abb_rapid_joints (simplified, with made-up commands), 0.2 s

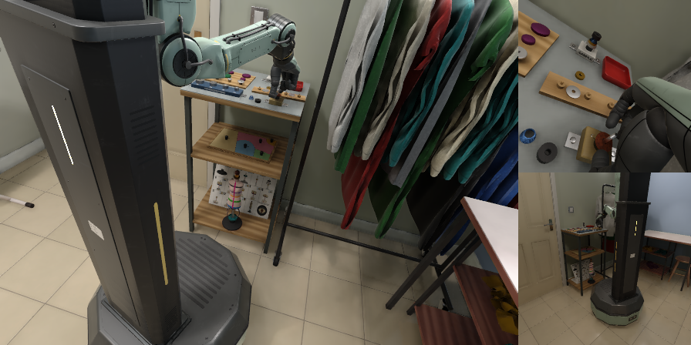R joints 11 -8 111 10 -67 -16, 515 -28 849, 0 0 -100, 100 9 0, 21, tips 22 28 129, 23 84 130, 8 53 89, -13 49 80. Torso joints 732. Base. Camera -347 -454 1209, 71 37 -60, 54 -83 13
MoveAbsJ [10.6,-8.4,111.3,10.3,-67.2,-16.5], v10, fine, tool0;
g_MoveTo 21.5;
Set_thumb [22.1,27.6,128.6];
Set_index [23.0,83.9,130.1];
Set_middle [8.3,52.5,89.3];
Set_ring [-13.3,48.5,79.7];
Set_torso [732.3];
Set_base [0.0,0.0,0.0];

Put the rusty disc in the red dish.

MoveAbsJ [10.5,-8.4,111.3,10.2,-67.1,-16.4], v10, fine, tool0;
g_MoveTo 20.5;
Set_thumb [22.2,29.1,128.6];
Set_index [23.0,82.5,130.1];
Set_middle [8.3,52.6,88.8];
Set_ring [-13.3,48.7,79.7];
